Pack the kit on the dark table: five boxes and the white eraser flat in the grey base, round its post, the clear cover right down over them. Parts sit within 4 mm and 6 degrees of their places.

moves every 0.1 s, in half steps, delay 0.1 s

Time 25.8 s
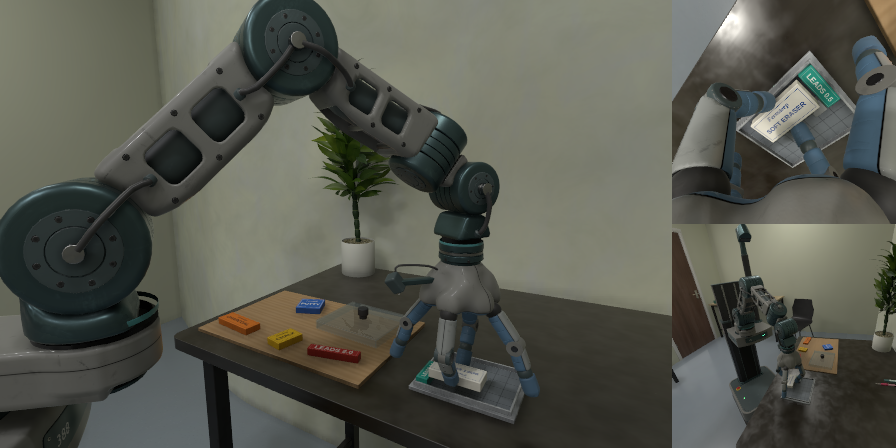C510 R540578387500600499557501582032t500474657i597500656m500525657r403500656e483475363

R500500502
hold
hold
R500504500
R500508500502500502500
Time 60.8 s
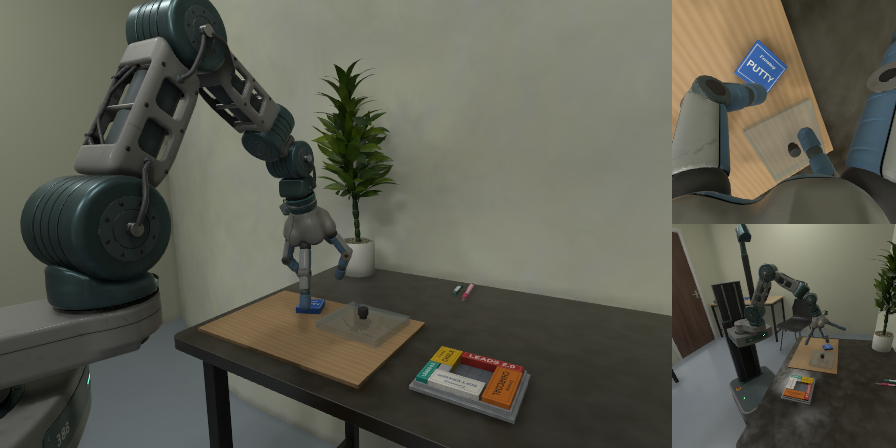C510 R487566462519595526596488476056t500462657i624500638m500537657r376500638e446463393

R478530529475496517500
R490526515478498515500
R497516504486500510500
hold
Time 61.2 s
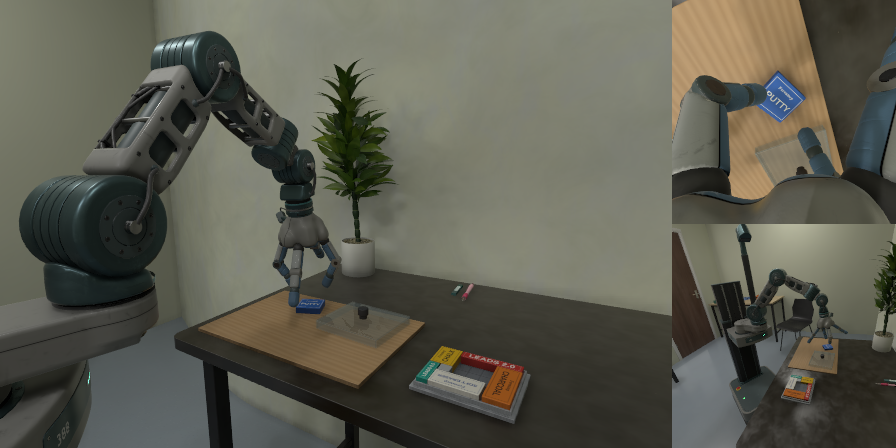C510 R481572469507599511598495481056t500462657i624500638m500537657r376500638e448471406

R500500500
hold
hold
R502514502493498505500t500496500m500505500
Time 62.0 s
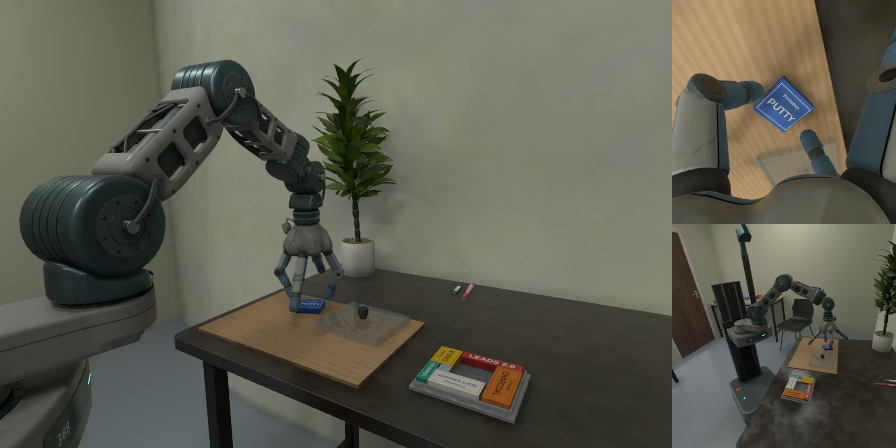C510 R481579469500600501598500481065t500458657i624500638m500542657r376500638e451478412

R502524498
R500512500
hold
hold
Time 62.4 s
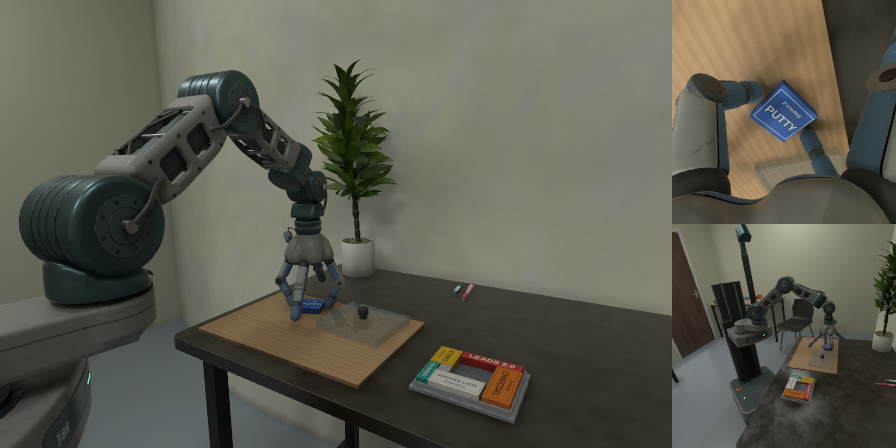C510 R481583469500600500598500482065t500458657i624500638m500542657r376500638e452481414

hold
Rt500505500m500495500
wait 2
Rt500505500m500495500
Rt500505500m500496500
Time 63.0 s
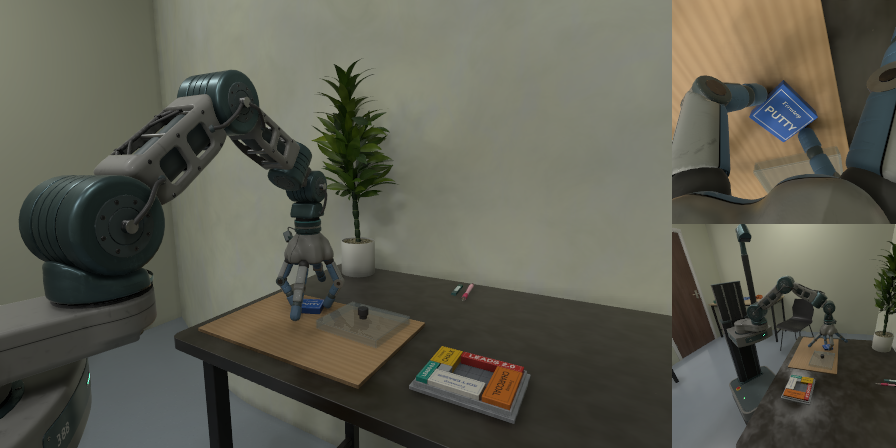C510 R481583469500600500598500482056t500463657i624500638m500538657r376500638e452481414

Rm500495500
Rt500502499m500496499r501500501
Rt500504498i497500503m500491497r506500505
R500494498t500505498i493500506m500490497r507500506
R503480496t500507498i493500506m500489497r507500506
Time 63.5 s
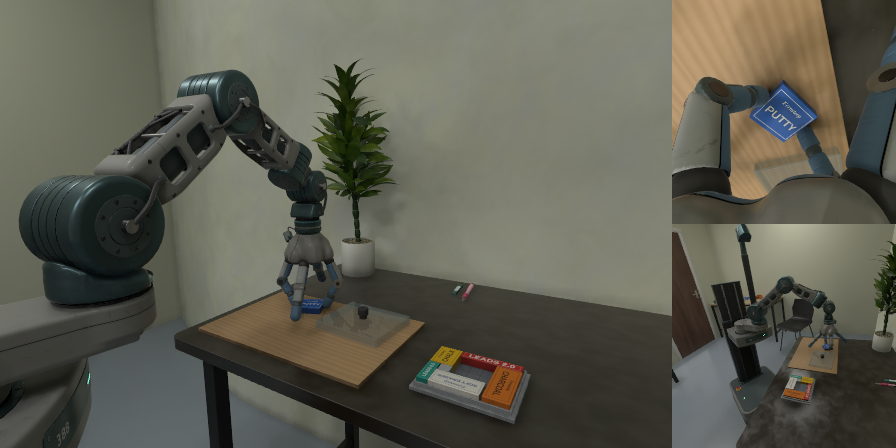C510 R481583469500600500598500482052t500465657i623500639m500536657r379500640e452481414

R510460487505502497500i493500506m500490497r507500505
R519446476514504490500i493500505r507500505
R536440459527506482500i493500505r507500505
R551440439536510475500i493500505r507500505
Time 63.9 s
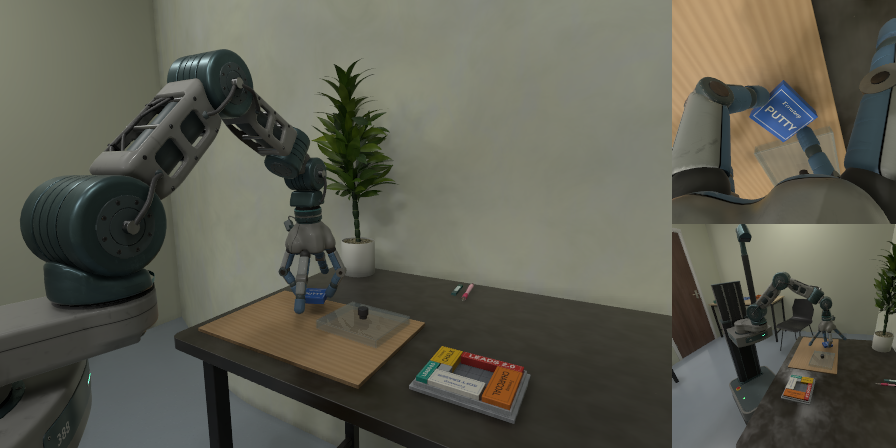C510 R484575466505600507598496480051t500465657i614500647m500535657r387500647e451475409

R568448419534512474500i493500505r507500505
R580456408521514481500i493500504r507500504
R586468403508516489500i497500502r507500504
R591478402501518496500
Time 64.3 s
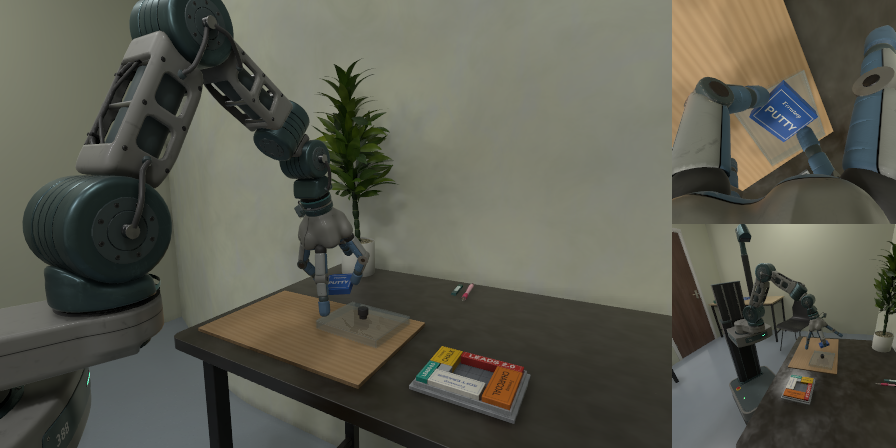C510 R500564450523594525594486469051t500465657i606500652m500535657r395500652e450462388

R593486400496518497500i498500501r505500502
R593492400496516497500i499500500
R593500400496516497500
R593506400496518497500i498500501r503500501
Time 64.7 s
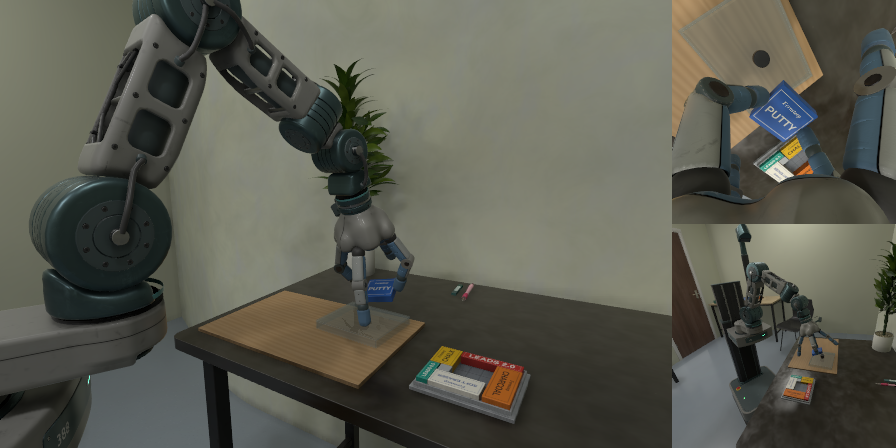C510 R519561429527594521589483458051t500465657i604500653m500535657r401500655e455460376

R593514402496518497500i496500502r502500501
R588522405496516499500
R583530413493514509500
R573538425489514521500i497500501
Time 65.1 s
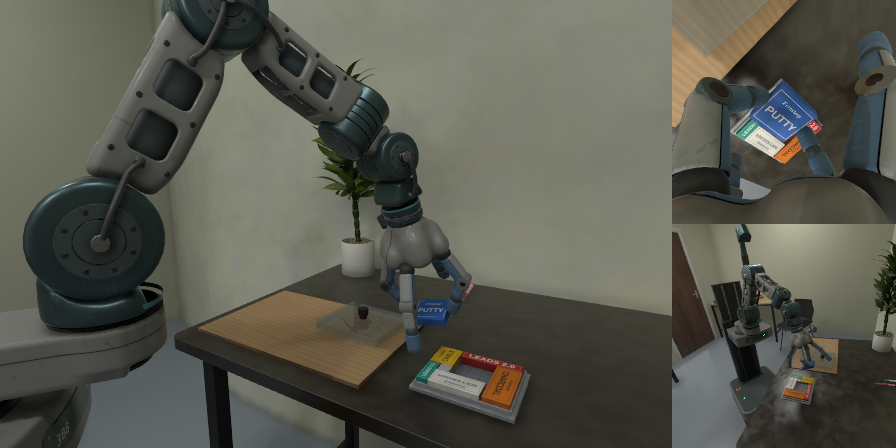C510 R538565408529594515584482448051t500465657i601500654m500535657r403500656e465463369

R558544444486510530500
R544546462483508538500i497500501
R528542476485504534500
R514534490491502521500
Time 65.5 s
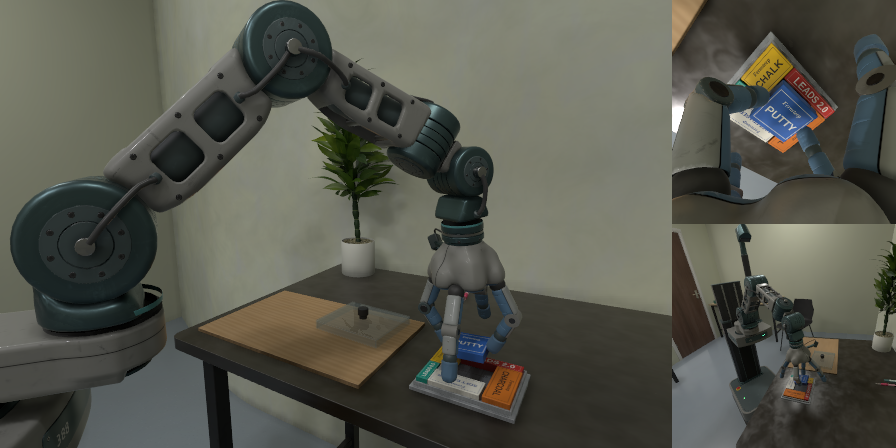C510 R548574397507600503583496444051t500465657i598500655m500535657r403500656e482475369

R505520495
R500508498
R502502500500500500500
hold
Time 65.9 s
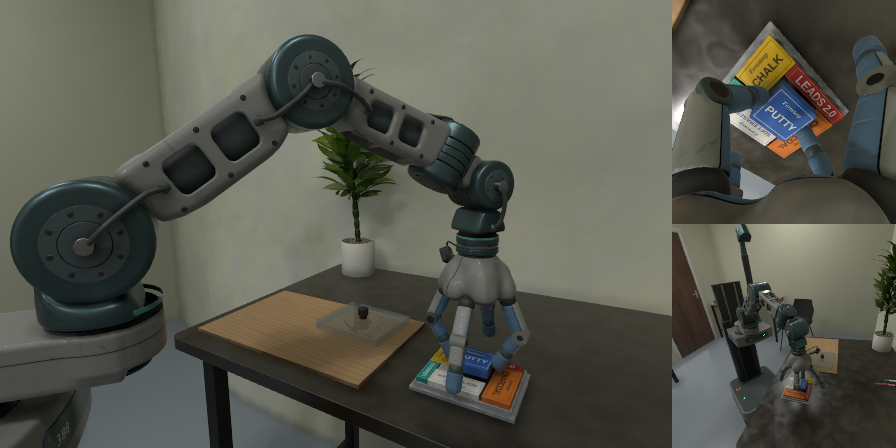C510 R549578396501600500583499444051t500465657i598500655m500535657r403500656e488483371

hold
R500502500498500498500
R500506500
R500510502498500500500
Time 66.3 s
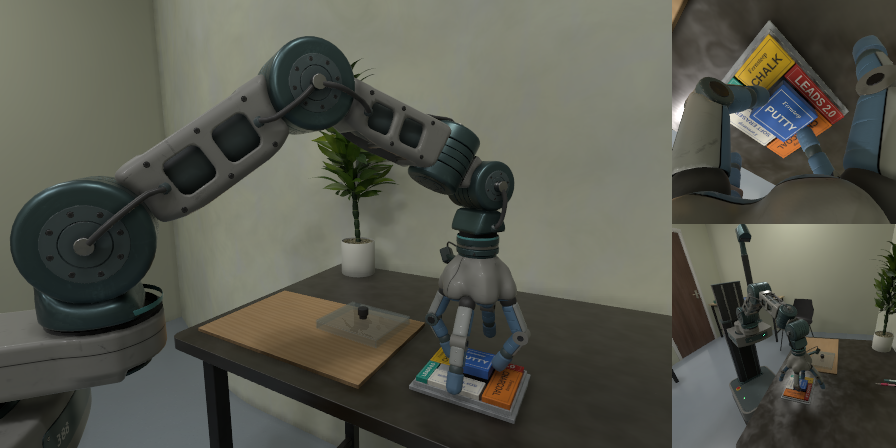C510 R549579396501600499582499443051t500465657i598500655m500535657r403500656e488483371

R500512500
R500508500
R500504500
hold
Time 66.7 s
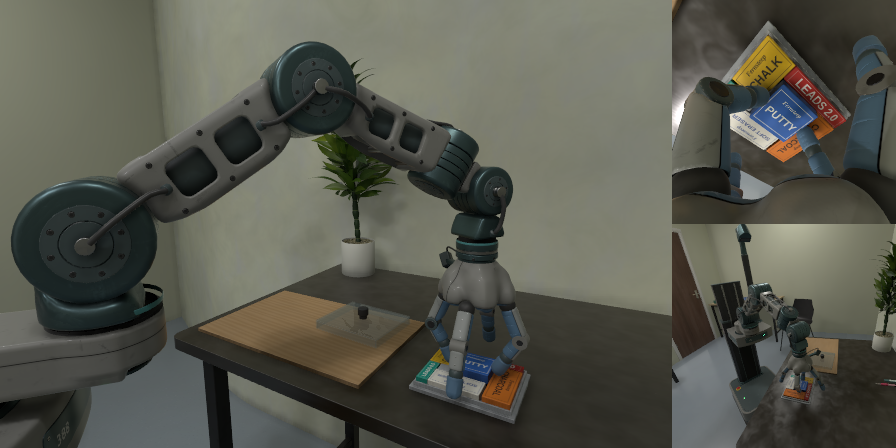C510 R549581396501600499582499443051t500465657i598500655m500535658r403500656e488484372

hold
Rt500503499m500495498
Rt500499500m500499500
Rt500498500m500502500
Rt500495500m500504500
Rt500495500m500504500
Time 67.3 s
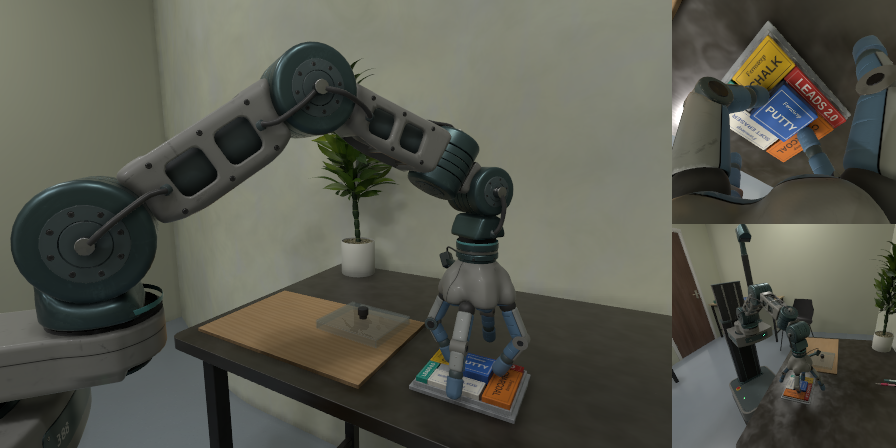C510 R549581396501600499582499443053t500465657i598500655m500537658r403500656e489484372

Rm500504500
Rt500496501
hold
Rt500497501
Rt500497501
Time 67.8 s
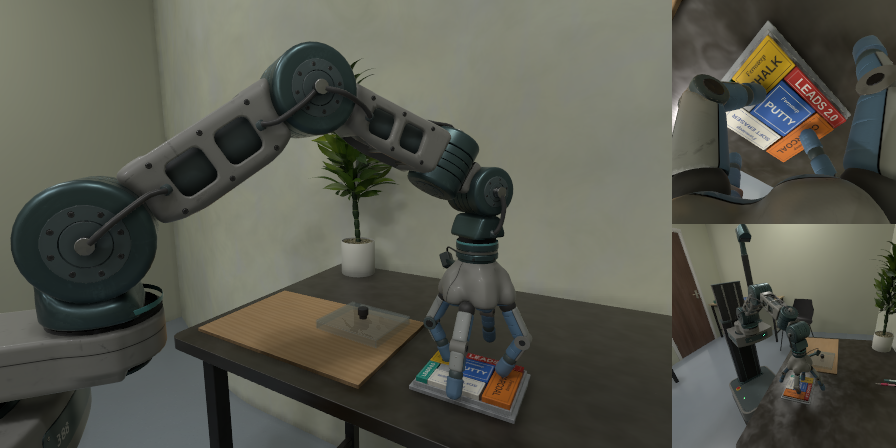C510 R549581396501600499582499443062t500460657i598500655m500542658r403500656e489484372

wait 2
R498490502t500511501i527500482m500487500r473500482
R495476503500500498500t500511500
R488460512506502485500t500513500m500487500
R479450521512504471500t500504498i508500494m500495498r492500493
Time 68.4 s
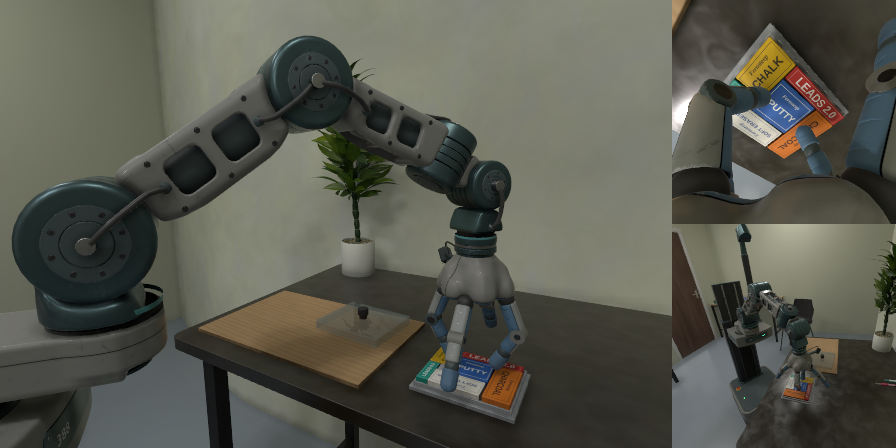C510 R549577396502600499582498443044t500469658i619500642m500532658r381500642e488483372

R465446535517508462500t500507498i497500503m500491497r503500502
R453450548522512461500t500502499i501500500m500497499r499500499
R436458566522514471500t500504499i498500501m500493498r501500501
R426464579518516486500t500504499i496500503m500494498r504500503
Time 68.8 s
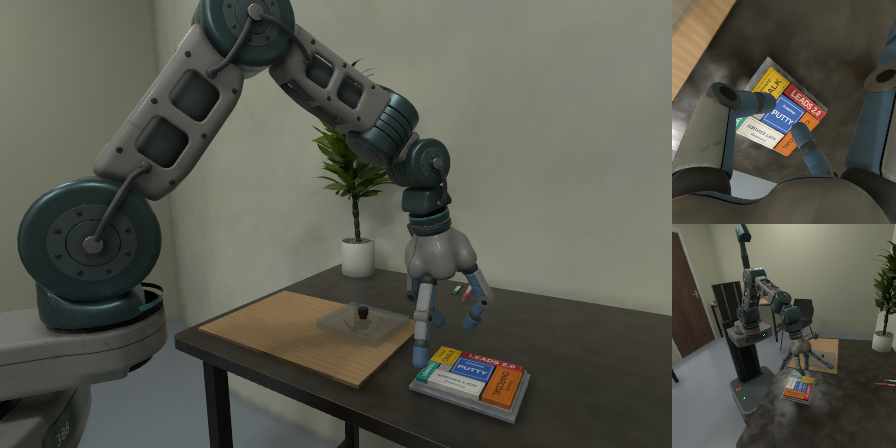C510 R542567405529595512576485437031t500475656i622500640m500525656r379500640e472467370

R421474590516518498500t500499501i502500498m500501501r498500499
R420484592514518504500t500501500i499500501m500498500r501500501e454488528
R423496588511516506500t500496502i504500496m500505503r496500497
R428502583511516506500m500504502
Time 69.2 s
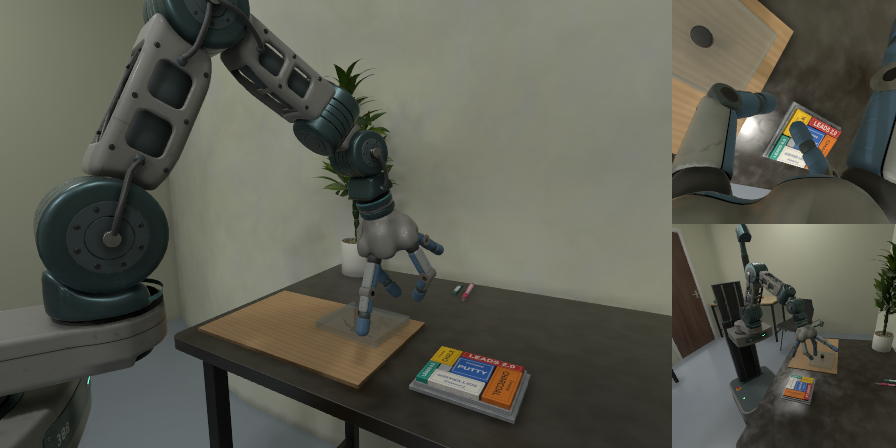C510 R525562424533593518567491426027t500476656i621500640m500522656r378500640e458461374

R435510576511514506500
R444516565509512505500
R459522549503510508500i501500500
R468524538499508510500i500500501
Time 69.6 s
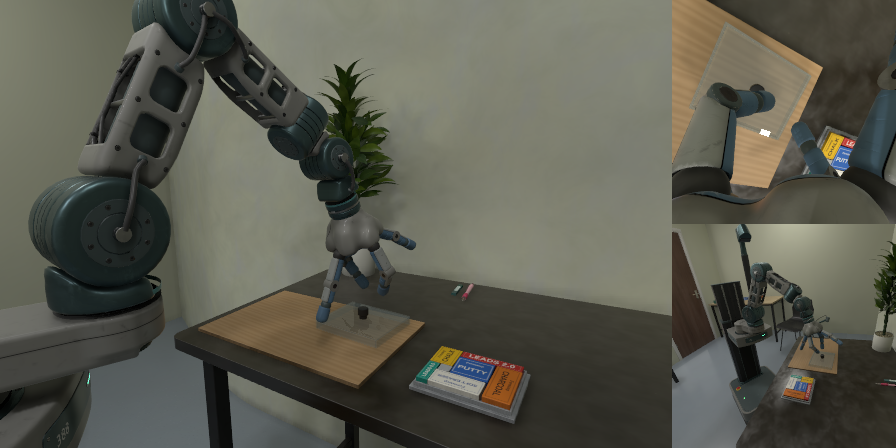C510 R513564439531593522559499419033t500473658i624500638m500526658r376500638e453461382

R480524526494504513500
R490520513490502513500
R497514504493502509500
hold
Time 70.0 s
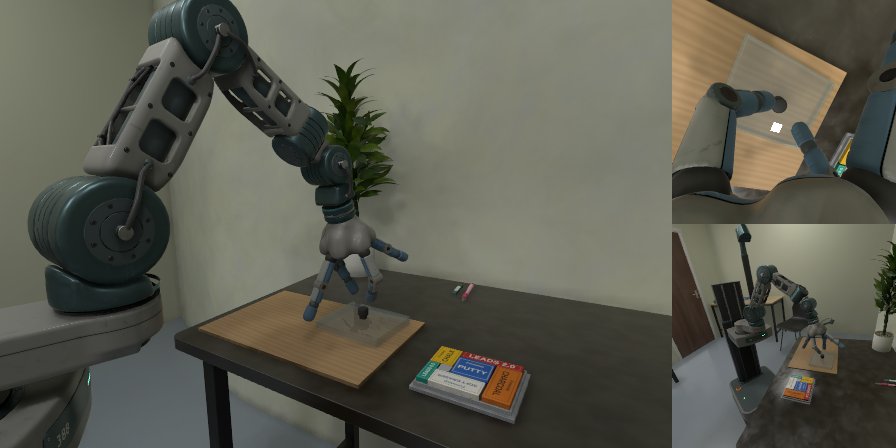C510 R509569443524596516556500417034t500473658i624500638m500526658r376500638e454464389

Ri500500499
hold
hold
R502512502t500502500m500499500
R504526503
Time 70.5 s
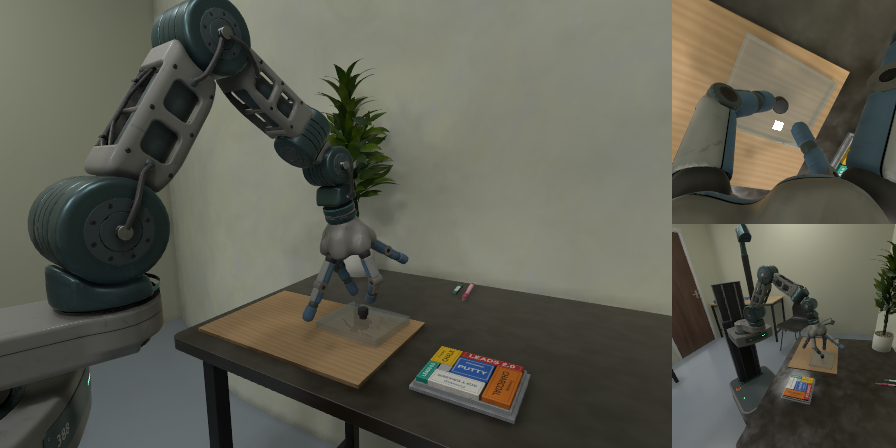C510 R509569443523596515556500417034t500473658i624500638m500526658r376500638e454464390

R504536503
R502534502
R500528500
R500520500
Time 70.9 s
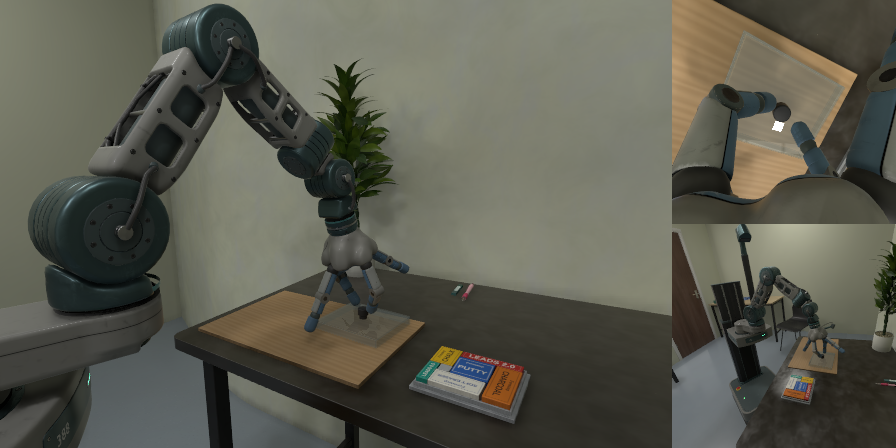C510 R509576444523596515556500417031t500475658i624500638m500525658r376500638e457467392

R500510500
hold
hold
R500500500t500505500m500495500
hold
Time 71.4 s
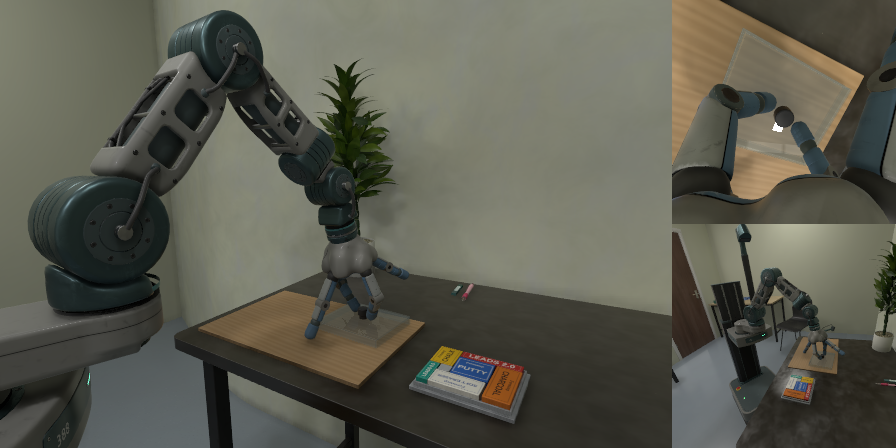C510 R509578444523596515556500417031t500475658i624500638m500525658r376500638e458468393

Rt500506500m500495500
Rt500506500m500495500
Rt500506500m500495500
Rt500501499m500498499
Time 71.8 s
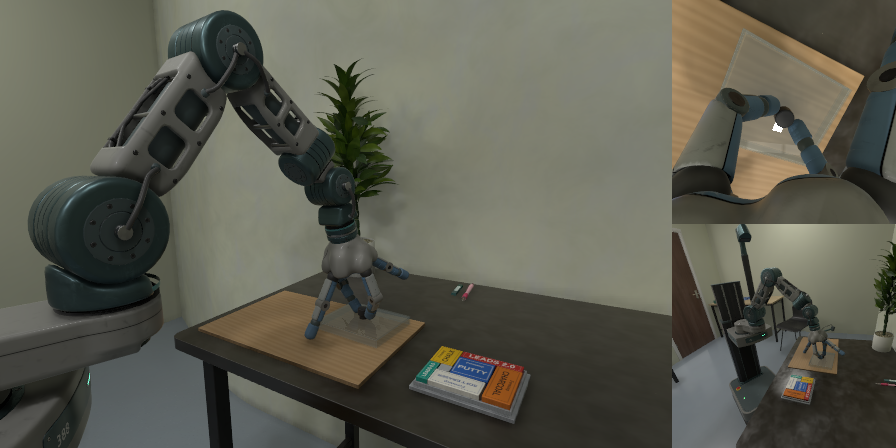C510 R509578444523596516556500417020t500481658i624500638m500520658r376500638e458468393

Rt500505497i499500501m500491496r501500501
Rt500509494i496500504m500484491r504500504
R500498500t500512493i493500506m500481489r507500506
R502486498i493500506m500482490r507500506
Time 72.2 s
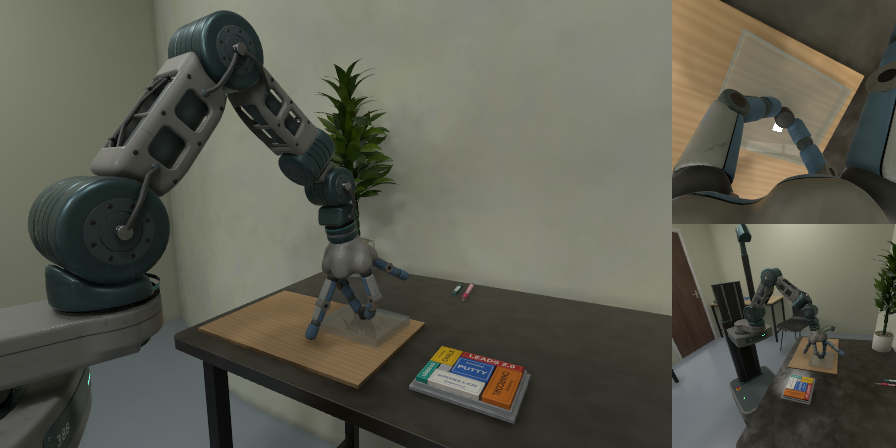C510 R509578444523596515556500417016t500483657i622500640m500518657r378500640e458468393

R505470493i493500506r507500506
R517456476500498500500t500511495i493500505r507500505
R530450458i493500505r507500505
R550452434500498500500i494500504r506500504
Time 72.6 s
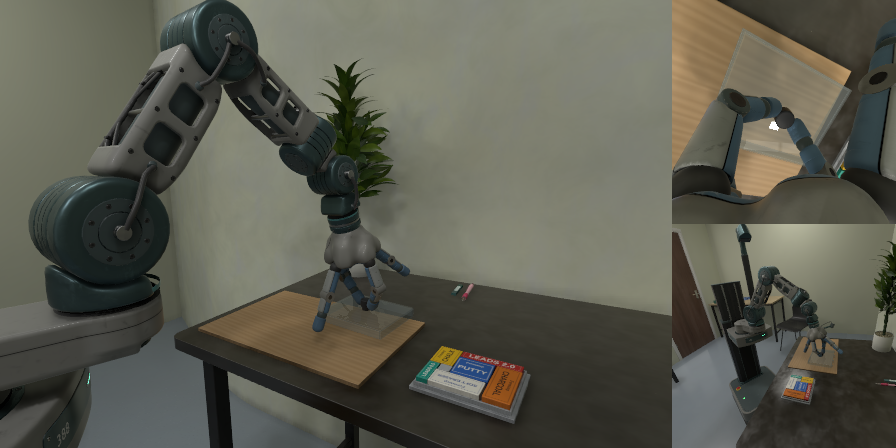C510 R512572441523596516557500418016t500483657i613500647m500518657r387500647e457466390

R564458416500496500500i493500504r507500505
R576470402
R581482394500496502500i494500504r505500503
R581494394500496500500i494500503r499500499
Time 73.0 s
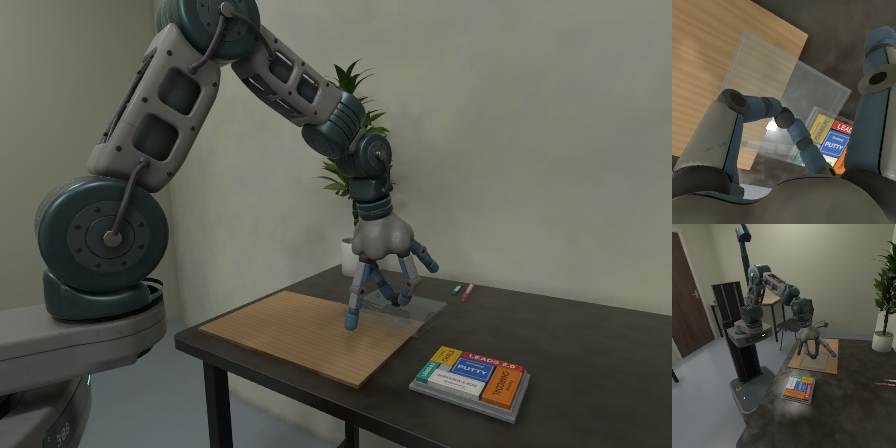C510 R525564423523596516559500419016t500483657i606500652m500518657r393500652e460463378

R579502396500496500500
R570512407i498500501r501500500
R560520420500498500500i497500501r504500502
R547526438500498500500i496500502r505500503
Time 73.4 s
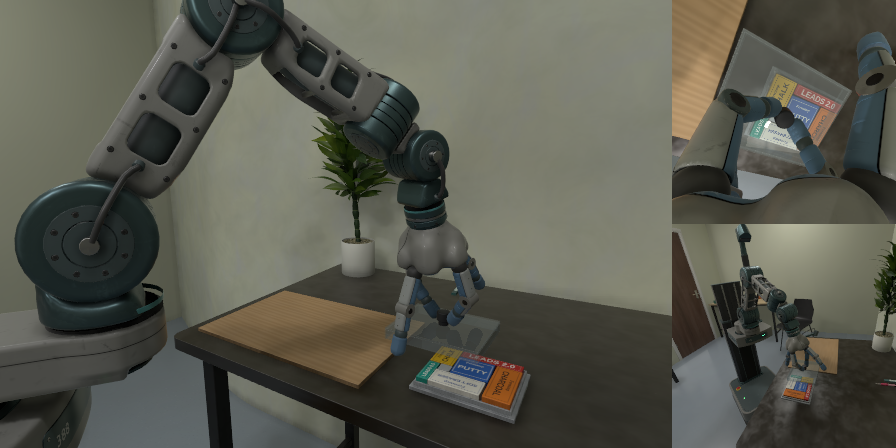C510 R541566402522596517561500421016t500483657i601500654m500518657r394500652e470465366

R535530454i497500501r505500503
R520530473
R510524487500500498500
R503514496
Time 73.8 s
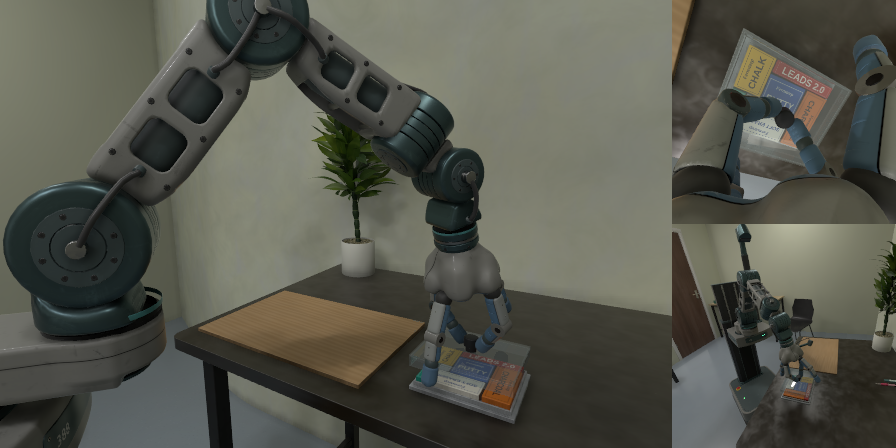C510 R547572394522596517561500421016t500483657i598500655m500518657r399500655e477468362

hold
hold
hold
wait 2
R500506502500498500500
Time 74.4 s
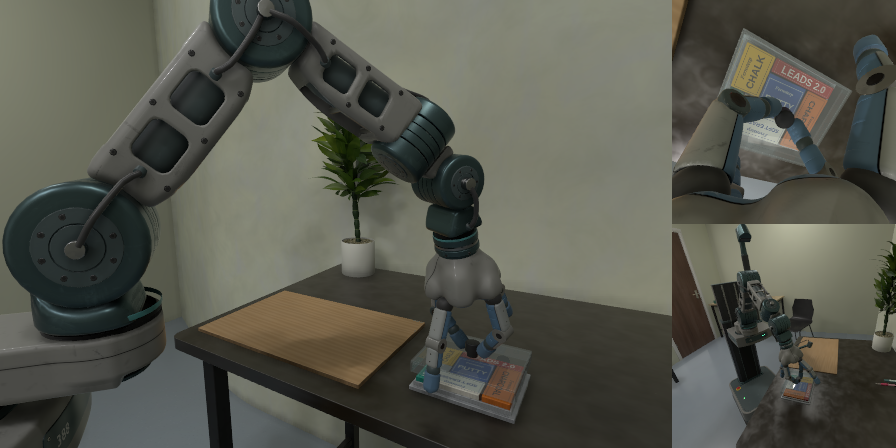C510 R547573393522596517562500421016t500483657i598500655m500518657r400500655e478469362

R500512502
R500516500
R500514500
R500514500
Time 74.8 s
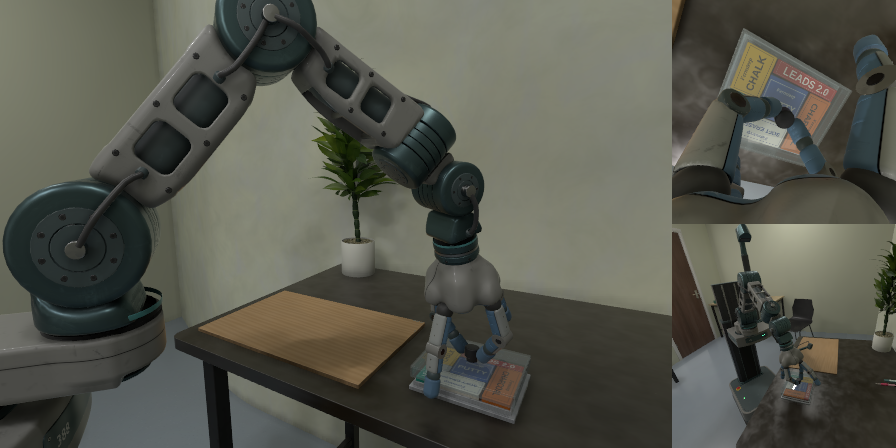C510 R547576394522596517562500422016t500483657i598500655m500518657r400500655e479470362

R500512500
R498512500
R500510500
R500506500
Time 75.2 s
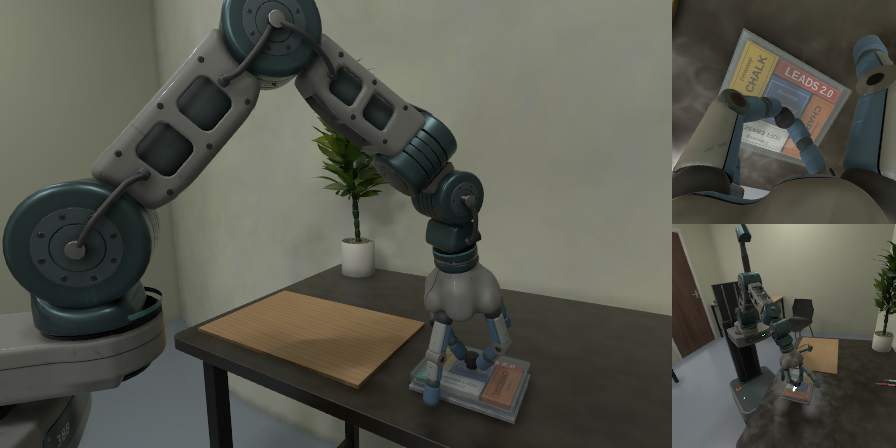C510 R547578394522596517562500422016t500483657i598500655m500518657r400500655e480471362

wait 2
Rt500508496i499500500m500486493
Rt500503499i499500500m500495498
Rt500499500i501500500m500501500
Rt500497500i501500500m500503500
Rt500495500m500505500
Rt500488500i512500493m500511500r488500493
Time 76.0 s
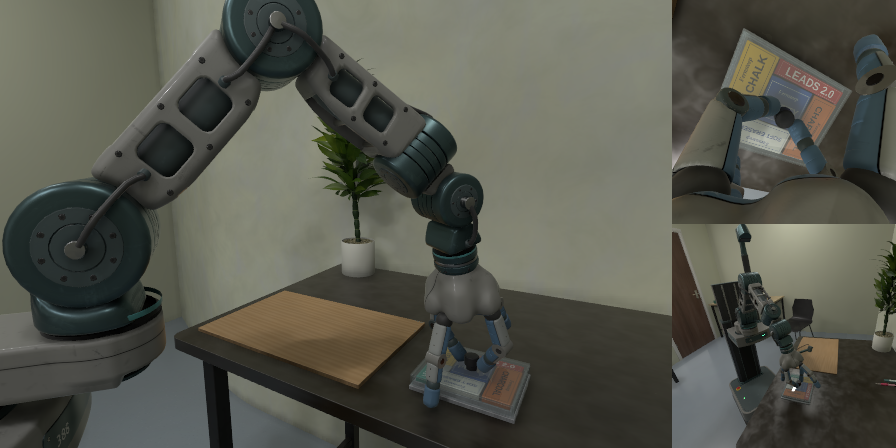C510 R547579394522596517562500422021t500481657i598500655m500520657r400500655e480471362

Rt500490500i517500490m500509500r483500489
R500500500t500494500i518500489m500506500r484500489
Ri516500489r488500491
Ri511500492r491500492
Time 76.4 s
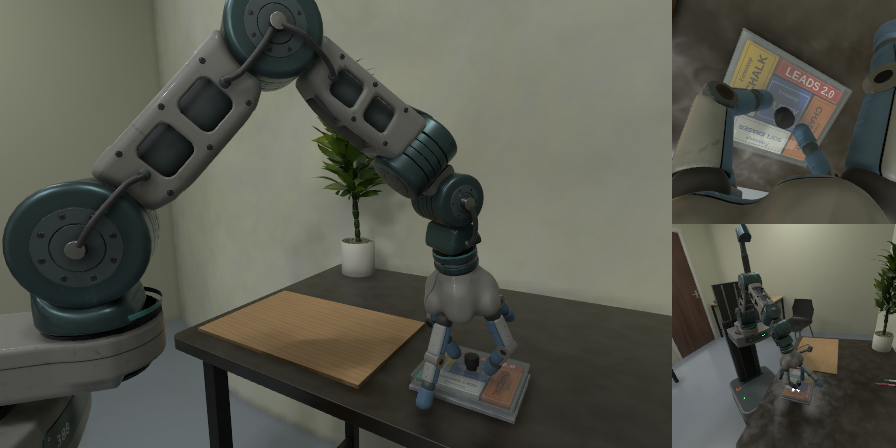C510 R547579394522596517562500422040t500471657i615500646m500529657r384500645e480471362

R500498500i507500494
R500484500r496500496
R498468500i502500498
R494446497
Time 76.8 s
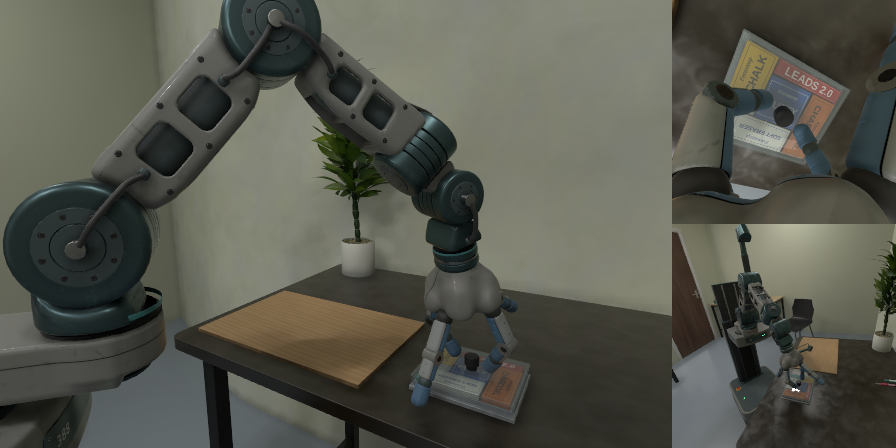C510 R547577394522596517562500422040t500471657i623500639m500529657r377500639e480471362

R488428496r499500499
R475412490498500498500
R460406486495500495500
R438416479493502491500
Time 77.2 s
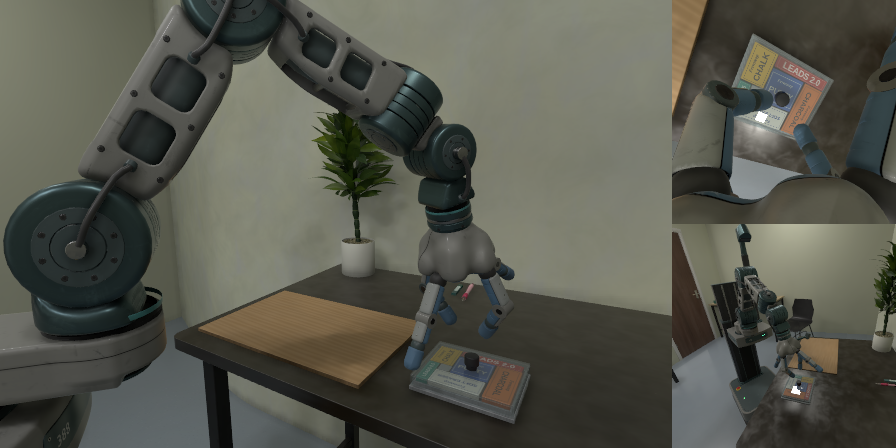C510 R544561392524596517562498422040t500471657i624500638m500530657r376500639e472464360

R425432473493502491500
R423456471493502493500e410468467
R431476472495502495500e426480469
R445490476
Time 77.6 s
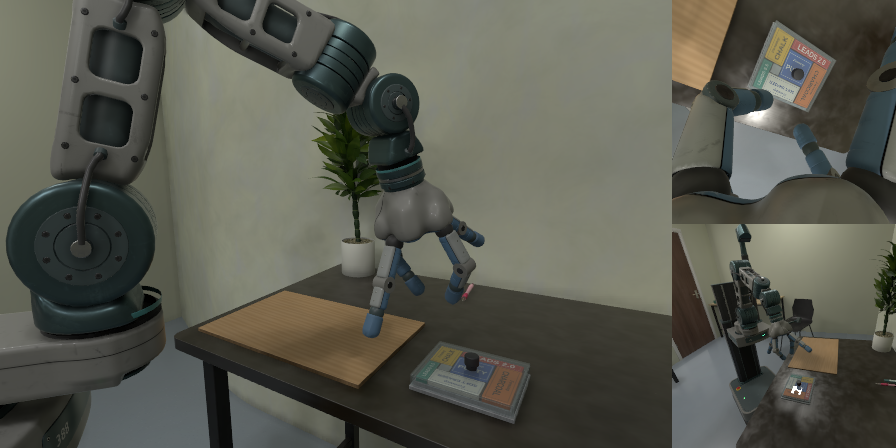C510 R529548387530595512561491421040t500471657i624500638m500530657r376500638e452455354

R456496484
R475500492
R492500497
hold
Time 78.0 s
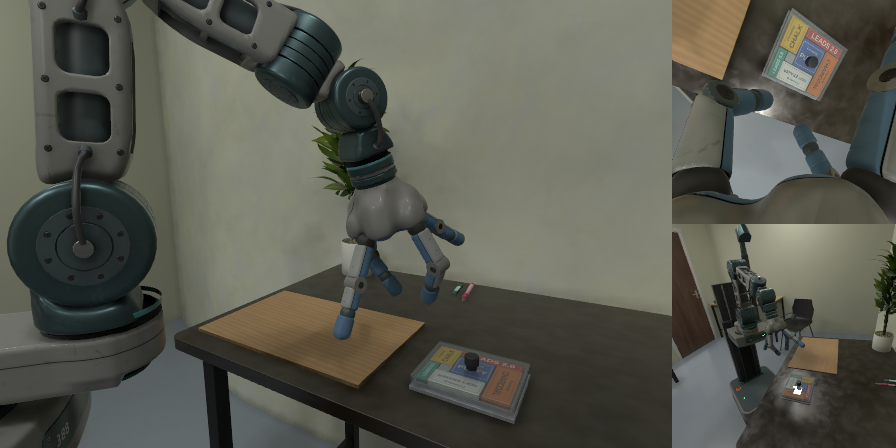C510 R522548384531594512560490421040t500471657i624500638m500530657r376500638e443454351

hold
hold
hold
hold
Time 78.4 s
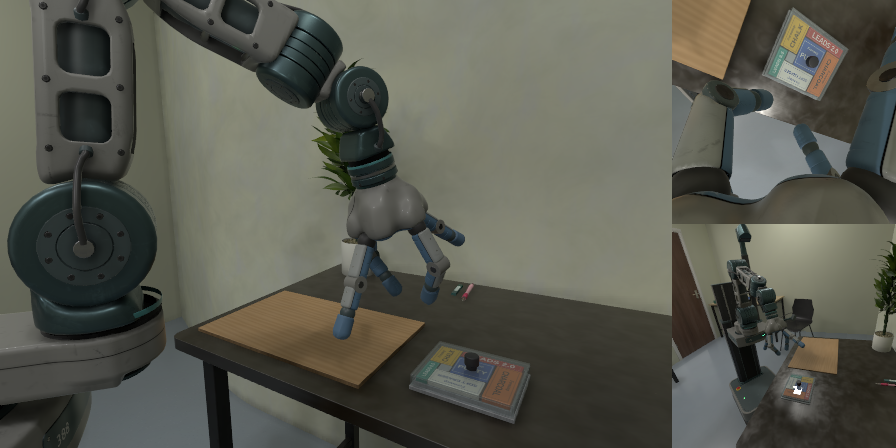C510 R522548384530595511560490421040t500471657i624500638m500530657r376500638e443454351

hold
hold
hold
hold
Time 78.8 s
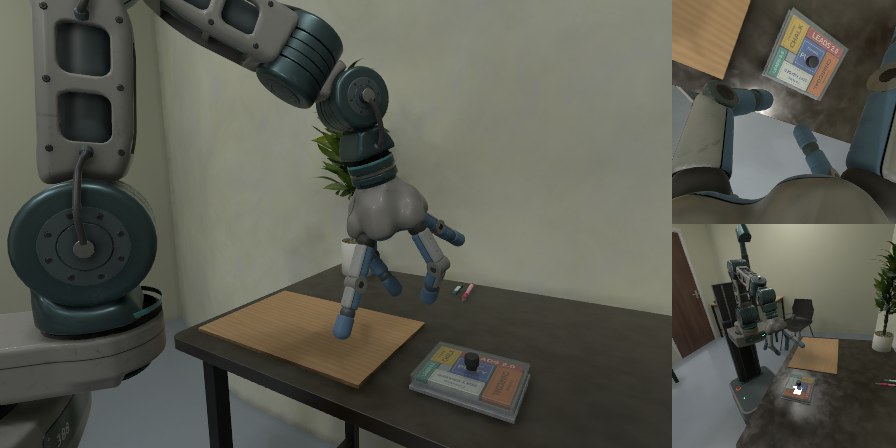C510 R522548384530595511560490421040t500471657i624500638m500530657r376500638e443454351

done
